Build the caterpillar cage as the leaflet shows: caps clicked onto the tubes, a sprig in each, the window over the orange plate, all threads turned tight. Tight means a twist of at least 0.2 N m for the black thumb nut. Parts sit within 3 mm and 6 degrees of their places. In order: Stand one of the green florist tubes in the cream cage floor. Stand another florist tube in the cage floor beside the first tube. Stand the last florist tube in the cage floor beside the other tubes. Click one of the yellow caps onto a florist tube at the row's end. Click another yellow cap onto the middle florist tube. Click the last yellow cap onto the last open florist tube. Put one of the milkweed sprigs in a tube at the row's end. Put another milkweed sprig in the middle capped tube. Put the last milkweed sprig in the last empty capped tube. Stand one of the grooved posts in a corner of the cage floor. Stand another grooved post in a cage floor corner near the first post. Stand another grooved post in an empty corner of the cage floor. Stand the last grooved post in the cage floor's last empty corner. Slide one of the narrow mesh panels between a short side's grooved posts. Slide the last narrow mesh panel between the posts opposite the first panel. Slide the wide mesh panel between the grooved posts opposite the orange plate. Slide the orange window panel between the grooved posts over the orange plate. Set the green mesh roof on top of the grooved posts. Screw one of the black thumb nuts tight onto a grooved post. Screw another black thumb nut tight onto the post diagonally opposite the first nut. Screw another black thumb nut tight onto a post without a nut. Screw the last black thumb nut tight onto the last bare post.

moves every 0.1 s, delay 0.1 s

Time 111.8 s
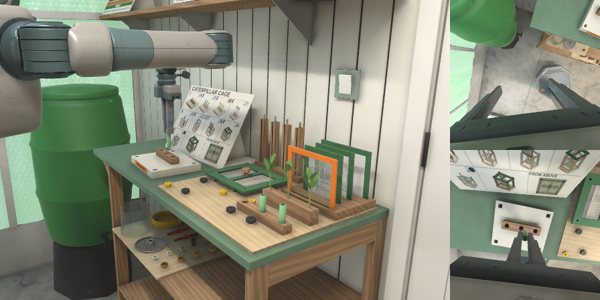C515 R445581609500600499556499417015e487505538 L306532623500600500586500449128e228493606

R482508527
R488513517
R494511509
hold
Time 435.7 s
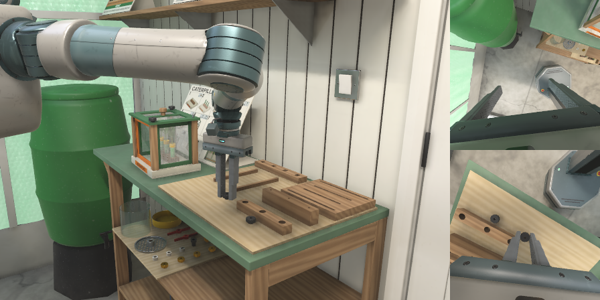C515 R499599505500600500412500548025e504506424 L306531622500600500586500449128e228493606

R465463550499453500500
R464465552500451500500
R463465553500451500500
R464465553500450500500
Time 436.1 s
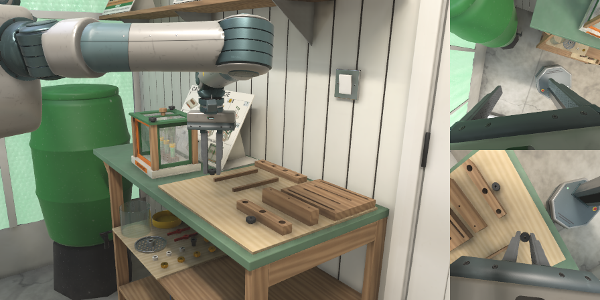C515 R488587522501600499400501496025e510500443 L306532623500600500586500449128e228493606

R463464554500450500500
R464464555501450500500
R463465556501451501500
R463467556500451501500
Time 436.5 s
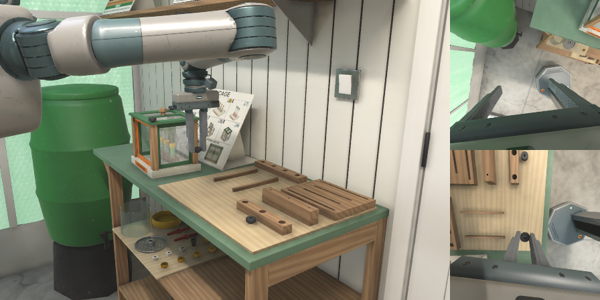C515 R476576540501600500417501444025e513493465 L306532623500600500586500449128e228493606

R462468556500451500500
R462469556500451500500
R461471556501451500500e485479570
R460473556500451500500e481479570
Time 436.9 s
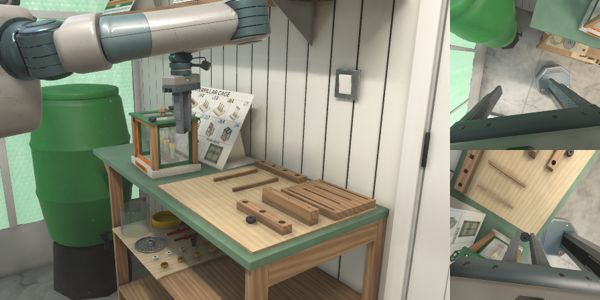C515 R464566558501600500459500409025e510486488 L306532623500600500586500449128e228493606

R459476556500450500500
R459478556500450500500
R458480556500450501500
R457482556500451501500
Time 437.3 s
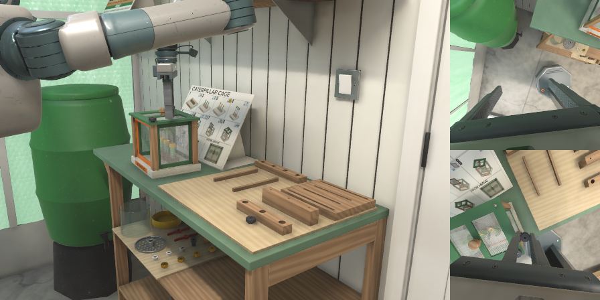C515 R451559577501600500514500401025e502481510 L306532623500600500586500449128e228493606

R456484556500451501500e466495562
R455486556500451501500e462497561
R455488555501450501500e459499559
R454489555501450501500
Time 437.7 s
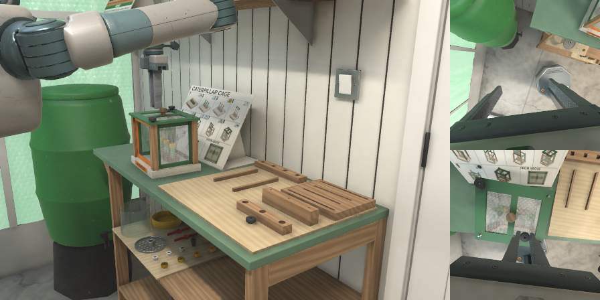C515 R436554595500600499564499423025e490480530 L306532623500600500586500449128e228493606

R455492553501451501500
R456494550501454500500
R462499543501460500500
R468503536501467500500
